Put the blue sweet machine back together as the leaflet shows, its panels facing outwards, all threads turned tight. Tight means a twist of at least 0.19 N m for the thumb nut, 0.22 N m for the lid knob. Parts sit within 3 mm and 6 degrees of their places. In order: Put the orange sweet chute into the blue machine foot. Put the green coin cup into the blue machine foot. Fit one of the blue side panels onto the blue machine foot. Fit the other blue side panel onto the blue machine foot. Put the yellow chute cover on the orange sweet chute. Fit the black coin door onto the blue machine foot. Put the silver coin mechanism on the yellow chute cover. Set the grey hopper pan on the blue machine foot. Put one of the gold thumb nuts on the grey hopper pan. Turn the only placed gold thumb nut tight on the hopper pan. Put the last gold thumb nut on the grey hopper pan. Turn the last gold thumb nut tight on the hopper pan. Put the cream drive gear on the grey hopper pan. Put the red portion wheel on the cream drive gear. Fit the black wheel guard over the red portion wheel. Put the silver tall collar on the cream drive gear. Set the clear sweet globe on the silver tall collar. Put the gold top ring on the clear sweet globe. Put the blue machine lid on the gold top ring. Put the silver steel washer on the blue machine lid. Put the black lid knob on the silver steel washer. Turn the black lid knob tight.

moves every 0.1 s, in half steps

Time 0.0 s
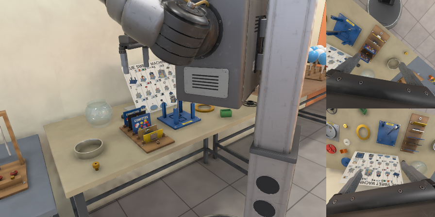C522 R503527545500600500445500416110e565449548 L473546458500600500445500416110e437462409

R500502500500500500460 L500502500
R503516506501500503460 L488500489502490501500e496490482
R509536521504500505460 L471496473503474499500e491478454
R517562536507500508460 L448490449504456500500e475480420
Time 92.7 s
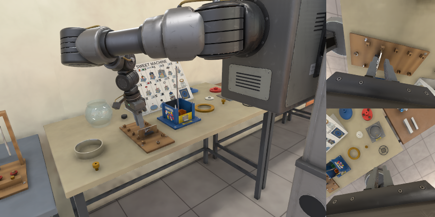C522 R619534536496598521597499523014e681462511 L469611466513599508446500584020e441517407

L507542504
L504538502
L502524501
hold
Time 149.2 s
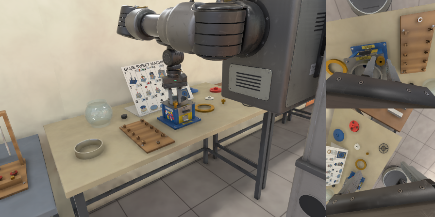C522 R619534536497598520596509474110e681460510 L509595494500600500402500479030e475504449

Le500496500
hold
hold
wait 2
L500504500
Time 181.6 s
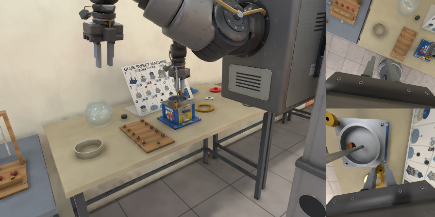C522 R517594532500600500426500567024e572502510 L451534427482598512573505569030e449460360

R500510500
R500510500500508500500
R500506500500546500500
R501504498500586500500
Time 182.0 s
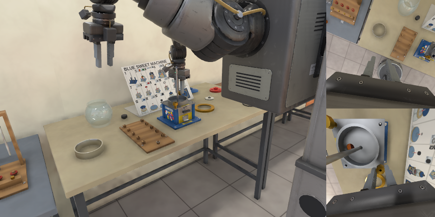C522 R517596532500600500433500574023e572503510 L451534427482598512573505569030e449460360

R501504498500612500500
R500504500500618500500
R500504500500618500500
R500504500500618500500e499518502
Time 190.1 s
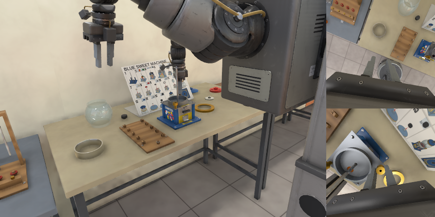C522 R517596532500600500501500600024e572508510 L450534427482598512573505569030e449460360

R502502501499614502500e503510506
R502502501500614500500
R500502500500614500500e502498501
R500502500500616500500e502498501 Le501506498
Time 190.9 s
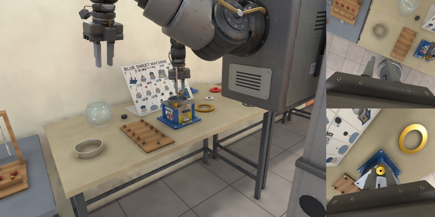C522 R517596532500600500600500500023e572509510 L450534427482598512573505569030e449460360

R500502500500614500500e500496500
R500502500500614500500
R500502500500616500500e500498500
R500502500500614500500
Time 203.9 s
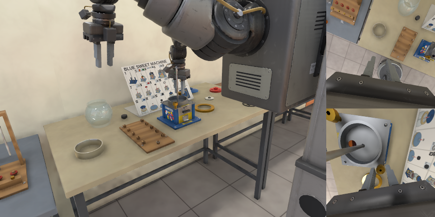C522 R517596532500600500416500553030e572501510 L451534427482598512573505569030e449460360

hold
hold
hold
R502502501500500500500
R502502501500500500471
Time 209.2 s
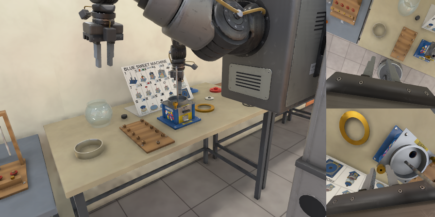C522 R517596532500600500496500400030e572504510 L450534427482598512573505569030e449460360

R501502498500384500500e499492497
R500500500500386500500e501498503
R500504500500386500500e501502503
R500502500500386500500e501500503
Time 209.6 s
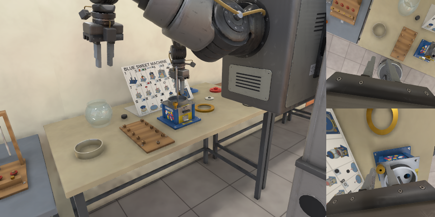C522 R517596532500600500567500426030e572503510 L451534427482598512573505569030e449460360

R500502500500384500500
R500502500500386500500e498500499
R500500500500384500500e501500503
R502502501500386500500e503504506
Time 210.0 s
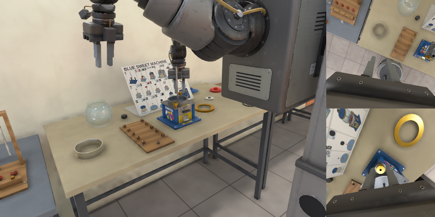C522 R517596532500600500600500495030e572503510 L451534427482598512573505569030e449460360

R502502501500384500500e503502504
R500502500500384500500
R500502500500386500500e501500503
R498502499500386500500
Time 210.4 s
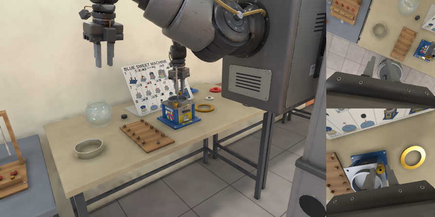C522 R517596532500600500574500567030e572503510 L451534427482598512573505569030e449460360

R500502500500386500500e501502503
R500502500500384500500e501500503
R502502501500386500500e503506506
R500502500500384500500e501502503
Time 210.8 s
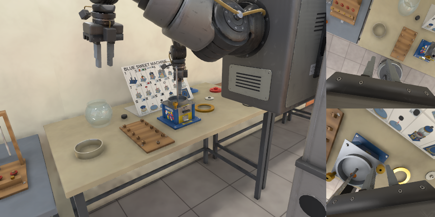C522 R517596532500600500506500600030e572503510 L451534427482598512573505569030e449460360

R500500500500386500500e500498500
R500502500500384500500e500498500
R501502498500384500500e499498497
R501502498500384500500e499498497
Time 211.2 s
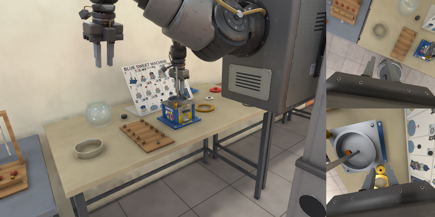C522 R517596532500600500434500575030e572503510 L450534427482598512573505569030e449460360

R500502500500392500500
R500502500500428500500
hold
hold
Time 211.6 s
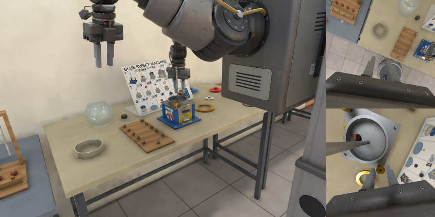C522 R517596531500600500409500542030e572501509 L450534427482598512573505569030e449460360

hold
R502502501
hold
R502502501500500500471
hold
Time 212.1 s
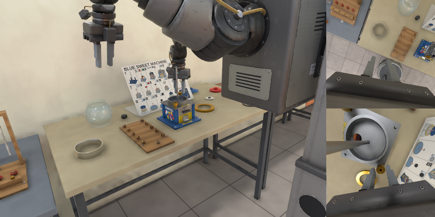C522 R517596532500600500409500542030e572501510 L451534427482598512573505569030e449460360

hold
hold
hold
hold
R500502500500524500500
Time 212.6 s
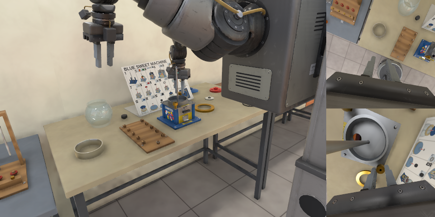C522 R517596532500600500409500542024e572501510 L450534427482598512573505569030e449460360

R500502500500568500500
R500502500500604500500
R500502500500620500500
R500502500499622502500
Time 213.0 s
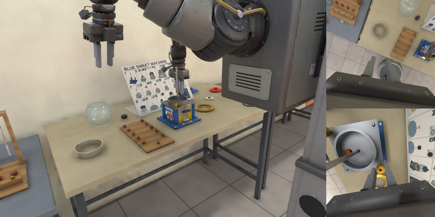C522 R517596532500600500448500585024e572505510 L451534427482598512573505569030e449460360

R500500500499620502500
R500500500500620500500
R500500500500622500500e497510501
R500500500500620500500e497500501
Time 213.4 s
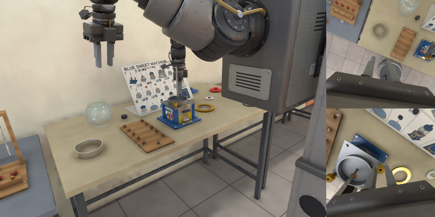C522 R517596532500600500527500596024e572509510 L451534427482598512573505569030e449460360

R500500500500620500500e499496502
R500500500500622500500
R500500500500622500500e499500502
R500500500500622500500e499496502
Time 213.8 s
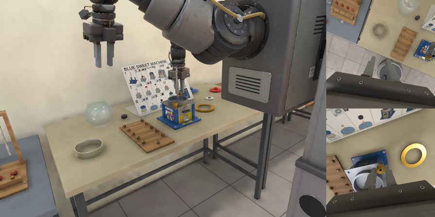C522 R517596531500600500589500545024e572510510 L450534427482598512573505569030e449461360

R502500501500620500500e500494500 Le496494500
R502500501502622501500e503500504
R502500501500622500500e502498501
R502500501500622500500e499500502
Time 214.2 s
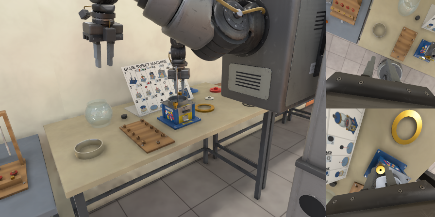C522 R517596531500600500594500465024e572509511 L450534427482598512573505569030e449460360

R502500501500620500500e499500502
R502500501500620500500e501498503
R502500501500622500500e501496503
R502500501500622500500e499500502
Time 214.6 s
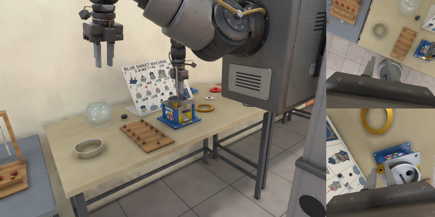C522 R517596532500600500539500408025e572509511 L450534427482598512573505569030e449460360

R500500500500624500500e497502501
R500500500500624500500e500500500
R500502500500624500500e499498502
R500502500500598500500
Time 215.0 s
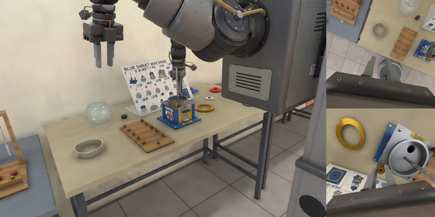C522 R517596532500600500459500409024e572509511 L451534427482598512573505569030e449460360

R500502500500554500500
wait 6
R500504500
hold
hold
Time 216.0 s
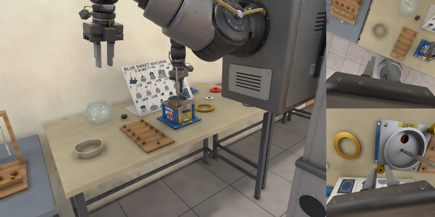C522 R517596532500600500439500421024e572510511 L451534427482598512573505569030e449460360

R500504500500530500500e500500500
R500504500500554500500e500496500
R502504501500548500500
R502504501500524500500
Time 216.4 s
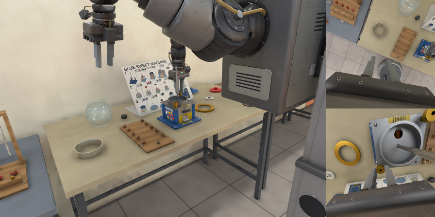C522 R517596532500600500422500438024e572509511 L451534427482598512573505569030e449460360

hold
hold
R500502500500500500510
R500502500500500500507
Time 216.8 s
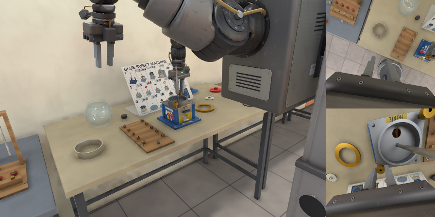C522 R517596532500600500420500440024e572509511 L451534427482598512573505569030e449460360

hold
hold
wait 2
R502480501
R502458501498496499500
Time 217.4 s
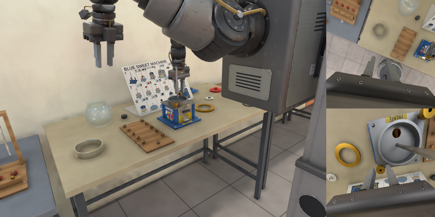C522 R517595531500600500420500440030e572509511 L450534427482598512573505569030e449460360

R506440501496478498500e502446496
R513438500494458494500e499438493
R525438504493444492500e500438491
R534446505494440490500
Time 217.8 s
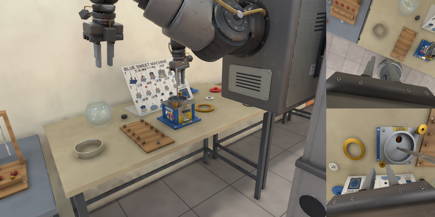C522 R520582532503600497436500423030e573498510 L451534427482598512573505569030e449460360

R542460507494444490500
R549470506494448490500
R559482509495448488500
R569492512496444486500
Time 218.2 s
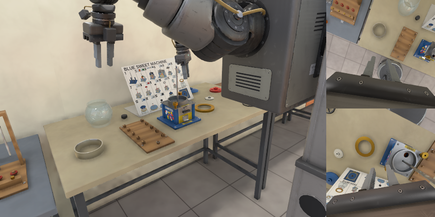C522 R529576533511599496469500405030e576489511 L450534427482598512573505569030e449460360

R579506518497438485500
R585516523500434484500
R588528531502432480500
R585538537504430480500
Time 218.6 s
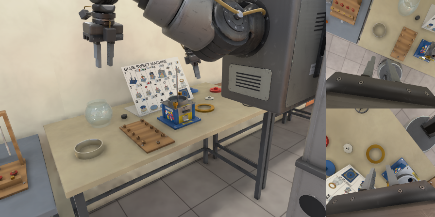C522 R545578538522597503513500401030e583485515 L451534427482598512573505569030e449460360

R582544546507432479500
R577548555509434480500
R570552567511434479500e522532526
R560558578516434479500e526552532
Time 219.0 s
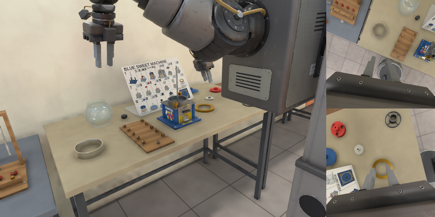C522 R560587548531593521556500417030e587487519 L450534427482598512573505569030e449460360

R547562589520434479500e524564531
R532562597524436481500e522570528
R517560600526436482500e524578527
R504556598529440484500e531582526
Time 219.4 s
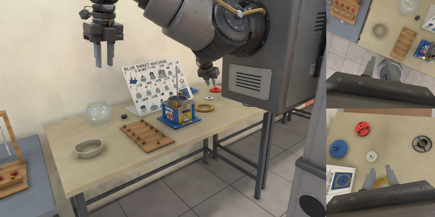C522 R568599566528584547586500449030e592500525 L451534427482598512573505569030e449460360

R496544580526454489500e526568519
R495532561521466495500e525548516
R492516532513480498500e519530510
R496508516
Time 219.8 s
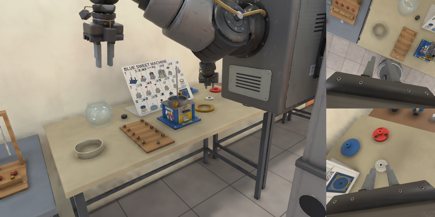C522 R567605579519575564596499472030e597511528 L451534427482598512573505569030e449460360

hold
hold
hold
hold
hold
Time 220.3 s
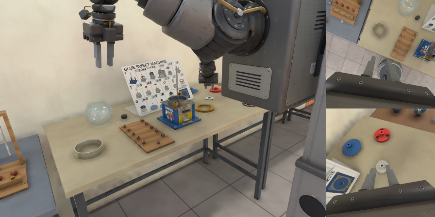C522 R567606579518574564596500473030e597512528 L451534427482598512573505569030e449459360

R503520511500500500506e509522505
R505542521e518550505
R509562530e517566502
R508562532e519566499
